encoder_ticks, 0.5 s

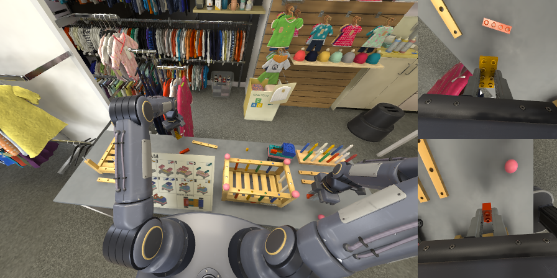R joints 31 20 -13 117 -20 31 -110, 303 -440 98, 0 0 -100, -99 13 0, 15. L joints -3 56 -16 66 -8 57 46, 604 262 103, 0 0 -100, -74 67 0, 25. Torso joints 541. Base. Camera 49 7 769, 62 6 -78, 10 -100 0
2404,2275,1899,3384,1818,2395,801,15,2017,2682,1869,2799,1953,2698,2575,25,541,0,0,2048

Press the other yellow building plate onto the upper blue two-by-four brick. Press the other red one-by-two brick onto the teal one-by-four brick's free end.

2407,2275,1900,3383,1820,2397,798,7,1891,2672,1938,2852,1888,2713,2441,13,541,0,0,2048
